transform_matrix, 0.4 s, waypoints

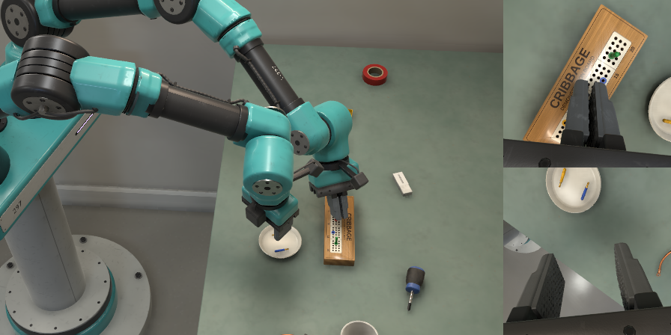R 740 -114 165, -4 17 -98, 93 -36 -10, 50. L 831 38 60, 33 -39 -86, -76 -64 0, 4. Camera 1066 -932 1297, -27 61 -74, 92 39 -1
right matrix: 0.372 0.927 -0.042 0.740 0.917 -0.360 0.172 -0.114 0.144 -0.103 -0.984 0.165; gripper: 0.050
left matrix: 0.555 -0.764 0.328 0.831 -0.660 -0.645 -0.385 0.038 0.506 -0.002 -0.863 0.060; gripper: 0.004

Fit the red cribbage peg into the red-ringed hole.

right matrix: 0.372 0.927 -0.042 0.740 0.917 -0.360 0.172 -0.114 0.144 -0.103 -0.984 0.164
left matrix: 0.555 -0.764 0.328 0.831 -0.660 -0.645 -0.386 0.038 0.506 -0.002 -0.862 0.052; gripper: 0.000
